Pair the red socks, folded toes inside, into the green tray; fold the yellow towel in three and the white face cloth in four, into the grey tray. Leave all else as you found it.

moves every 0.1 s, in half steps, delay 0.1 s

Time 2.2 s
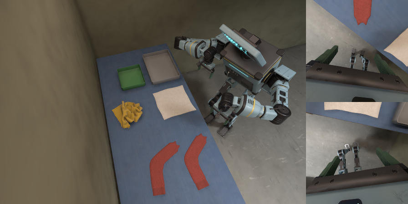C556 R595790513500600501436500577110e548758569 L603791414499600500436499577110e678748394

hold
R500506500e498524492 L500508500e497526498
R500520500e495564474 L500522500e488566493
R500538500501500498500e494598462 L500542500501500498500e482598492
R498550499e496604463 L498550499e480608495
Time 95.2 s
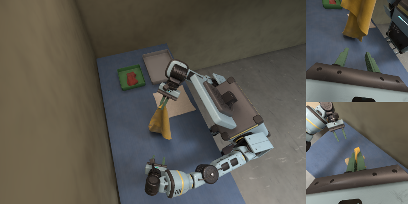C556 R505720388458575450411477540004e534732472 L501778341516557580598500481051e565766315

R515502494494490500500 L513502500500510500500e502480507
R515504494494490500500 L510502495e501480503
R523500488491488503500 L508496490500504500500e504482506
R536504480486480504500 Le501494504
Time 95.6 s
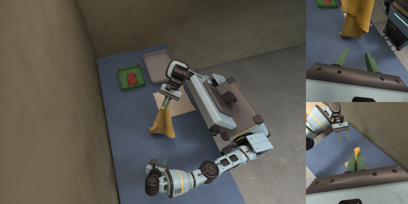C556 R508721386460573444409478535004e533734473 L503778341520557579597500475051e566762315

R545504477484474505500 L501500498500500500500
R545510477482472505500
R545506477482474505500
R540504481485476506500
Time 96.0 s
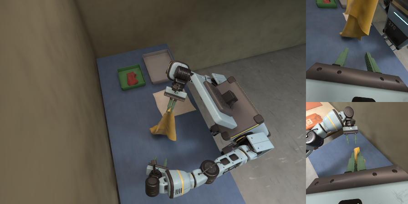C556 R517722381469563429405477521004e528740477 L504778340521557579597500475051e566762315

R530502486491482503500
R513500494496492501500
R503500499
hold
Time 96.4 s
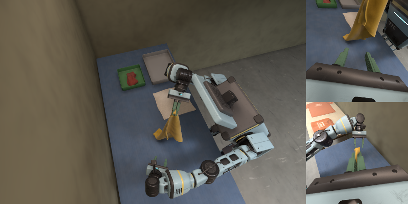C556 R522723378475558422404476513004e527742478 L504778340521557579597500475051e566762315

hold
hold
hold
hold
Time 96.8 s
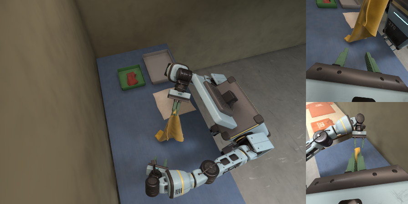C556 R522723378475558422404476513004e527742478 L504778340521557579597500475051e566762315

hold
hold
hold
hold
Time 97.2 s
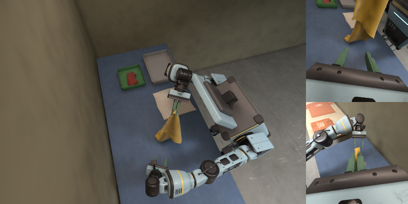C556 R522723378475558422404476513004e527742478 L504778340521557579597500475051e566762315

hold
hold
hold
hold
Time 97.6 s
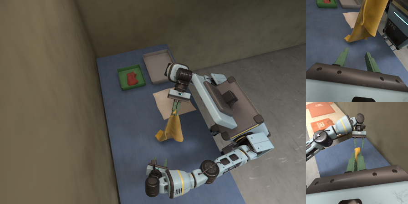C556 R522723378475558422404476513004e527742478 L504778340521557579597500475051e566762315

hold
hold
hold
hold
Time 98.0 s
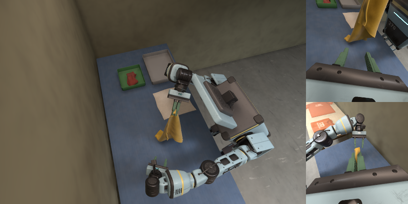C556 R522723378475558422404476513004e527742478 L504778340521557579597500475051e566762315

hold
hold
hold
hold
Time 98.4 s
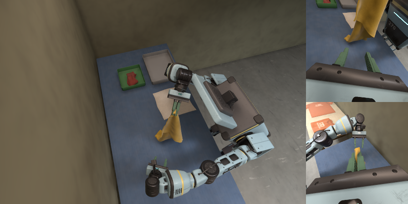C556 R522723378475558422404476513004e527742478 L504778340521557579597500475051e566762315

hold
hold
hold
hold
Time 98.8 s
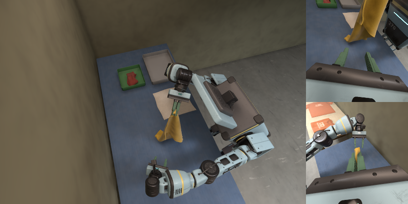C556 R522723378475558422404476513004e527742478 L504778340521557579597500475051e566762315

hold
hold
hold
hold
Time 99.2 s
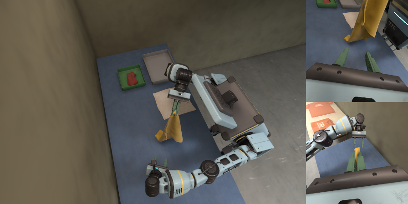C556 R522723378475558422404476513004e527742478 L504778340521557579597500475051e566762315

hold
hold
hold
L499486523500496500494
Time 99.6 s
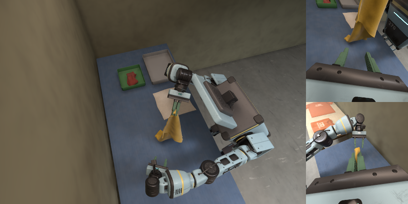C556 R522723378475558422404476513004e527742478 L504778340521557579597500475051e566762315

L498470546500492500500
L499462556500490500500e523488469
L499462556500490500500e513500479
L498464552500490500500e511504485
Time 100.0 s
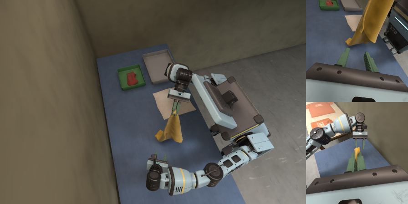C556 R523723379475558422404476513004e527742478 L504772349516558580598500480045e570759310

L500468546500492500500e507504492
L499480529
hold
L500498500
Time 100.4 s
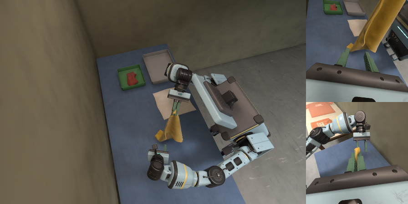C556 R522723379475558422404476513004e527742478 L504766357513558581599500485045e570759309

hold
hold
hold
hold
